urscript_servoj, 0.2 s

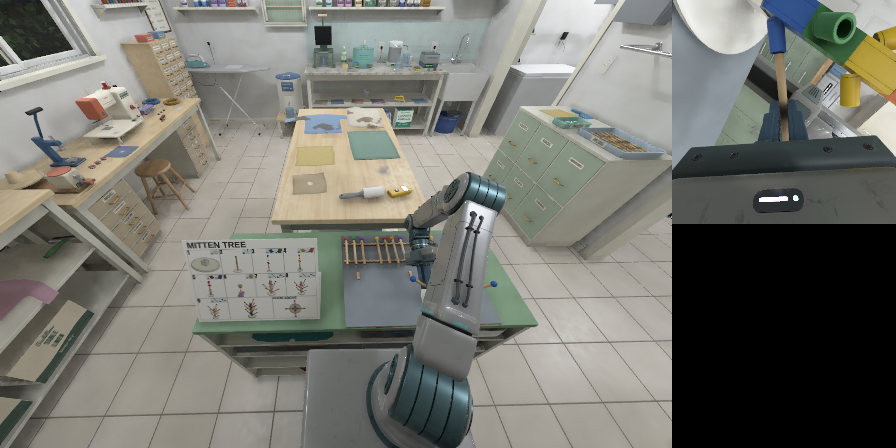R joints 27 62 14 92 -23 98 -125, 375 -157 919, -93 -1 -38, -30 -60 74, 9. Torso joints 591. Base. Camera 4 149 1603, 69 -1 -72, -1 -100 0
servoj([0.4697, 1.0735, 0.2525, 1.6060, -0.4099, 1.7058, -2.1894])
rq_move(235)
set_torso([0.591])
set_base([0.000, 0.000, 0.0000])

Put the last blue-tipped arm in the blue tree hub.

servoj([0.4717, 1.0853, 0.2521, 1.5774, -0.3957, 1.7385, -2.1961])
rq_move(255)
set_base([0.000, 0.000, 0.0003])
